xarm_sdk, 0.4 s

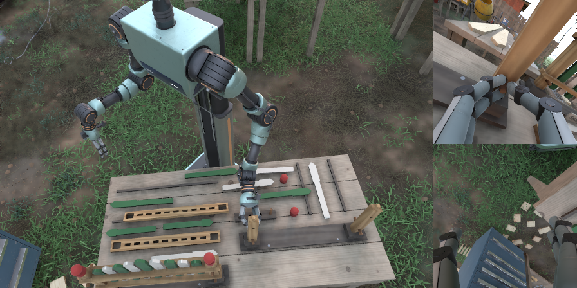R 427 -308 179, 20 -14 -97, -2 99 -14, 126, tips 0 -75 146, 12 74 147, -12 74 147. L 237 514 89, 73 66 -18, 65 -59 47, 0, tips 0 11 145, 12 -7 146, -12 -7 146. Base. Camera 576 738 1323, -38 -42 -82, -65 75 -8
right.set_servo_cartesian([427.2, -308.4, 178.8, -171.6, 11.4, -177.2])
right.set_gripper_position(850)
right.move_thumb(0.0, -74.9, 145.6)
right.move_index(11.5, 73.6, 146.7)
right.move_middle(-11.5, 73.6, 146.7)
left.set_servo_cartesian([236.6, 514.5, 89.2, 111.2, -59.5, 113.5])
left.set_gripper_position(3)
left.move_thumb(0.0, 10.5, 144.8)
left.move_index(11.5, -6.7, 146.2)
left.move_middle(-11.5, -7.4, 146.3)
base.move(0.0, 0.0, 0.0)

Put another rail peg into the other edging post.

right.set_servo_cartesian([427.2, -308.3, 178.8, -171.6, 11.4, -177.2])
left.set_servo_cartesian([237.2, 515.4, 89.6, 111.1, -59.5, 113.6])
left.set_gripper_position(31)
left.move_thumb(0.0, 16.0, 144.8)
left.move_index(11.5, -13.2, 146.2)
left.move_middle(-11.5, -13.9, 146.2)
